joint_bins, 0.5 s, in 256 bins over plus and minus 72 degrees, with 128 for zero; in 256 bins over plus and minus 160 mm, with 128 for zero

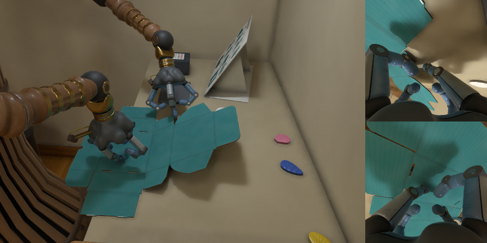R joints 72 62 -132 124 36 -63 4, 449 -189 18, 17 18 -97, 38 90 23, 14, tips 0 1 177, 34 0 132, 0 34 132, -34 0 132. L joints 58 53 -111 99 64 -48 -45, 617 69 28, 17 -53 -83, 6 85 -52, 15, tips 0 0 179, 34 0 132, 0 -34 132, -34 0 132. Torso joints 454. Base. Camera 602 -1043 689, 4 85 -53, 100 -2 3

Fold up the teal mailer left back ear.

128 128 128 128 128 128 128 51 128 132 127 128 128 128 128 128 128 128 128 128 120 128 129 143 102 109 157 19 128 128 128 128 128 128 128 128 128 128 128 128 128 128 128 128
